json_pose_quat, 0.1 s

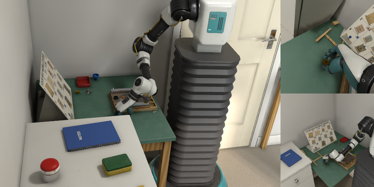R 219 -463 17, 0 0 -100, 33 -94 0, 20, tips 14 28 125, 25 62 126, 6 63 125, -10 40 62, -21 39 56. Base. Camera 1619 -544 978, -87 10 -49, 8 99 6
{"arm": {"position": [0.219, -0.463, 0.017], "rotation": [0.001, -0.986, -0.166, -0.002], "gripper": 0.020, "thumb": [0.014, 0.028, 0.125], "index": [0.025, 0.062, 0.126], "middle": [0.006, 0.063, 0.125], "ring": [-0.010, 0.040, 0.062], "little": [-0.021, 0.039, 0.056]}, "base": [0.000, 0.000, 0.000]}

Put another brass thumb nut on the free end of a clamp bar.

{"arm": {"gripper": 0.005, "thumb": [0.016, 0.036, 0.123], "index": [0.023, 0.057, 0.125], "middle": [0.006, 0.062, 0.125], "ring": [-0.010, 0.041, 0.062], "little": [-0.021, 0.040, 0.056]}}
